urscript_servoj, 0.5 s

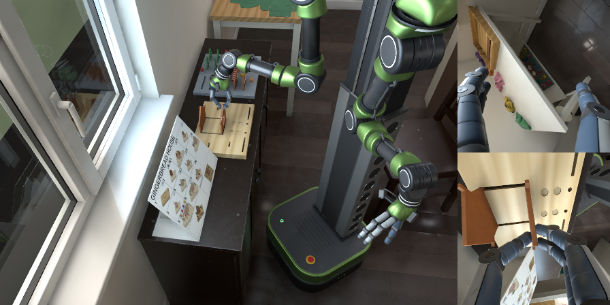R joints 56 -14 109 24 -65 161, 312 -449 960, 7 24 -97, -80 59 9, 1, tips 0 -9 144, 12 9 146, -12 9 146. L joints 71 -24 137 0 -105 -71, 249 449 1099, 68 10 -73, -74 9 -67, 126, tips 0 75 145, 12 -74 147, -12 -74 147. Torso joints 826. Base. Camera 852 747 2161, -27 -59 -76, -88 47 -5
servoj([0.9824, -0.2498, 1.8950, 0.4118, -1.1417, 2.8102]) # right
rq_move(253) # right
set_thumb([0.000, -0.009, 0.144]) # right
set_index([0.012, 0.009, 0.146]) # right
set_middle([-0.012, 0.009, 0.146]) # right
servoj([1.2363, -0.4172, 2.3911, 0.0004, -1.8373, -1.2361]) # left
rq_move(0) # left
set_thumb([0.000, 0.075, 0.145]) # left
set_index([0.012, -0.074, 0.147]) # left
set_middle([-0.012, -0.074, 0.147]) # left
set_torso([0.826])
set_base([0.000, 0.000, 0.0000])

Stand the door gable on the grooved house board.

servoj([0.9748, -0.2468, 1.8679, 0.4041, -1.1214, 2.8092]) # right
rq_move(255) # right
set_thumb([0.000, 0.004, 0.138]) # right
set_index([0.012, -0.003, 0.141]) # right
set_middle([-0.012, -0.003, 0.141]) # right
set_base([0.000, 0.000, -0.0004])
